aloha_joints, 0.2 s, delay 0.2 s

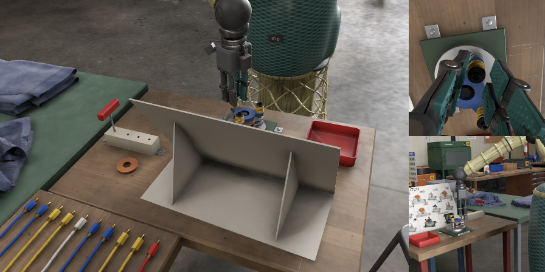R joints 142 10 39 98 145 60 163, 721 8 117, 0 0 -100, -90 44 0, 26. Torso joints 426. Camera 1534 290 658, -71 -34 -62, -38 92 -7
[2.476, 0.181, 0.673, 1.711, 2.532, 1.046, 2.846, 0.24, 0.426]

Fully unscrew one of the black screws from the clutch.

[2.474, 0.181, 0.673, 1.710, 2.532, 1.046, 2.848, 0.00, 0.426]
